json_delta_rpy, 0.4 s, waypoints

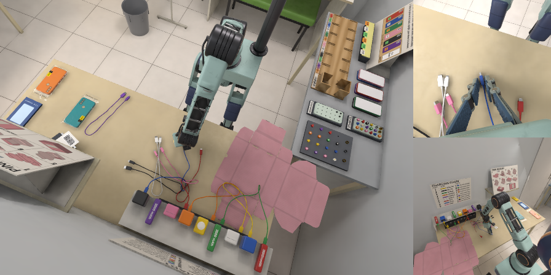R 425 -59 28, -28 -21 -94, -58 81 0, 17. Base. Camera 819 102 1105, -38 -4 -92, -34 93 10

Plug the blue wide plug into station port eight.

{"arm": {"position": {"x": -6.1, "y": 6.1, "z": 17.4}, "rotation": {"roll": -2.6, "pitch": -3.7, "yaw": 0.1}}, "base": {"forward": -0.1, "left": -0.1, "turn_left": 0.0}}
